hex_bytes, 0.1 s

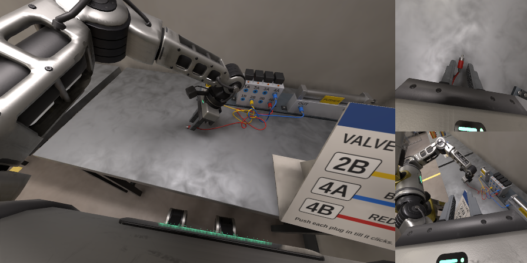R 362 4 92, -78 47 42, 47 0 88, 28. L -17 378 319, -52 86 -3, -5 0 100, 28. Base. Head 8 53. Camera 406, 0 80 60, 100 0 0

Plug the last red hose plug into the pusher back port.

800800800800800800BE8804801827800800800BFD800800800800800
